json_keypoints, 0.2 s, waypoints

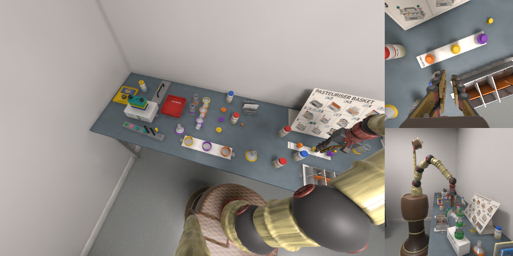R 510 -393 141, 0 -1 -100, -33 -94 1, 13. Base. Camera 39 205 896, 45 15 -88, 30 -95 0
{"arm": {"points": [510.5, -392.5, 261.4, 515.6, -377.8, 141.3, 504.7, -408.9, 141.5]}, "base": [0.0, 0.0, 0.000]}

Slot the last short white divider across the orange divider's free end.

{"arm": {"points": [544.4, -347.8, 261.6, 552.2, -332.9, 141.7, 537.4, -362.4, 141.6]}, "base": [0.0, 0.1, 0.000]}
